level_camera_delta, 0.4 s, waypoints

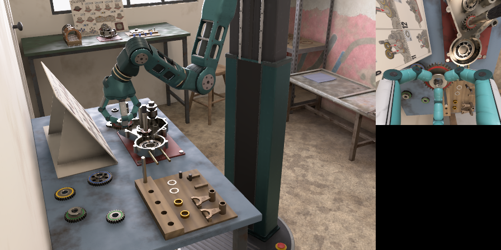R -218 504 1080, 0 100 -1, 98 0 -21, 28, tips 0 -23 135, 19 11 135, -19 11 135. Base. Camera 1451, -1 43 90, 100 3 0

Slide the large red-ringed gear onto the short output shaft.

R527473657501545499485t500508495i489493493m511493492
